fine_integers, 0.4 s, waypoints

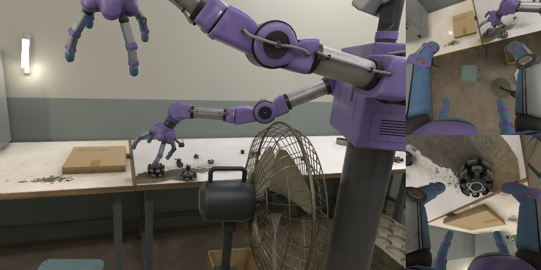R 902 -277 875, 52 -12 -85, 74 55 38, 169, tips 0 -95 179, 94 0 179, 0 94 179, -94 0 179. L 807 317 1366, 30 -53 -80, -58 -76 29, 195, tips 0 110 179, 110 0 179, 0 -110 179, -110 0 179. Camera 418 1075 1342, 16 -96 -25, -98 -18 5
90243,-27706,87531,12626,22675,2067,16946,0,-9483,17853,9422,-1,17882,-1,9422,17882,-9420,-1,17883,80725,31732,136630,25145,-7266,6294,19540,0,10978,17882,10983,0,17879,0,-10982,17879,-10983,0,17878

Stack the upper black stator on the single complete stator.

91107,-27262,83935,12528,22363,2124,13945,0,-7983,17853,7730,-1,17879,-1,7731,17879,-7727,-1,17880,80834,22842,138778,25145,-7260,6303,19540,0,10979,17881,10987,0,17877,0,-10987,17877,-10987,0,17877
